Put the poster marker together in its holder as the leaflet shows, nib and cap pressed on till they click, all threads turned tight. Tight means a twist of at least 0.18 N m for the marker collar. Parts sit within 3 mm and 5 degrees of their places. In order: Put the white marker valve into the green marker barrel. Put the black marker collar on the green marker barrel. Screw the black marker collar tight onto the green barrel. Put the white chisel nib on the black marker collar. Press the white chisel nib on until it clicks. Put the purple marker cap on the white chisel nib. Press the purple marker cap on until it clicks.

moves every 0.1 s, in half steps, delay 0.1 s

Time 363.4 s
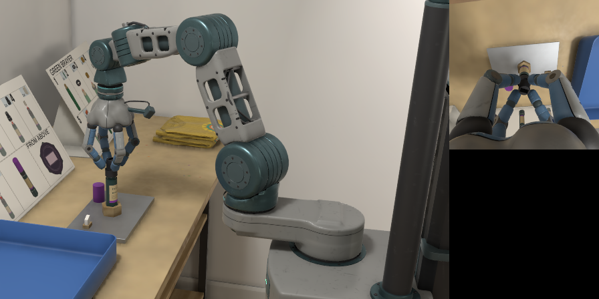C521 R439652625500600500426500433028t500477657i523500658m500524657r477500657e495567583

R502500501500384500500
R500500500500382500500
R500500500500382500500e504498505
R500500500500408500500
R498500499500454500500
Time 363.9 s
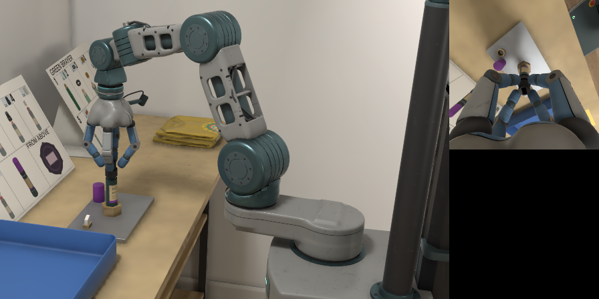C521 R439652625500600500516500401028t500477657i523500658m500524657r477500657e496567586

hold
hold
Rt500504500i494500500m500495500r505500500
R502498501500504500500
R503498500500510500500t500504500m500495500
R501500498500518500500i499500499m500498500r502500500
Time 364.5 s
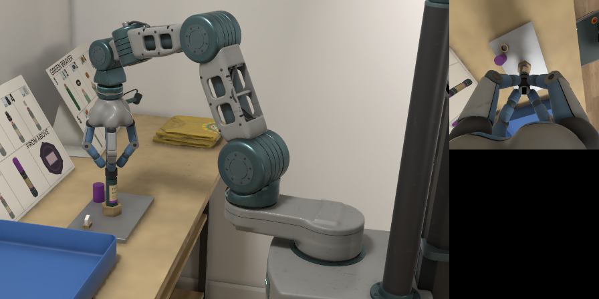C521 R439652625500600500519500402021t500480657i519500658m500520658r480500658e496567586

R498500499500534500500t500502498i494500496m500495497r505500497
R500500500500554500500t500507496i487500493m500488493r512500493
R500500500500582500500t500510494i481500490m500482490r518500490
R500500500500602500500m500484492r517500491
R500500500500612500500t500509496
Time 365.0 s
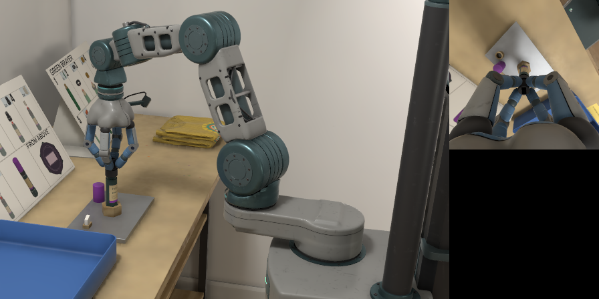C521 R439652625500600500470500404017t500482656i518500657m500518656r482500656e495567584

R500498500500614500500
R500498500500614500500
R500500500500614500500
R500500500500616500500
R500498500500616500500
